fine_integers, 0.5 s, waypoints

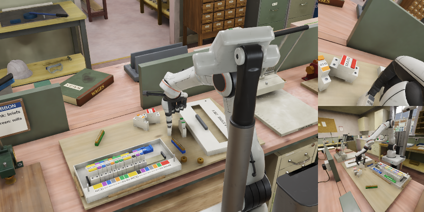R 663 -43 93, 0 1 -100, 86 -51 -1, 24, tips 21 35 177, 22 98 178, 9 62 105, -14 57 94, -30 56 85. Base. Camera -524 566 1009, 77 -36 -53, -44 -90 -3
66283,-4269,9322,-27277,-15453,15,2397,2132,3478,17663,2167,9825,17816,929,6185,10541,-1388,5725,9356,-3046,5583,8489,0,0,0

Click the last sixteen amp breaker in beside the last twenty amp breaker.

65973,-3815,12315,-27140,-15681,42,693,2225,4920,17350,2329,8423,17501,939,6195,9765,-1383,5719,8736,-2890,5689,7868,-9,-16,-3
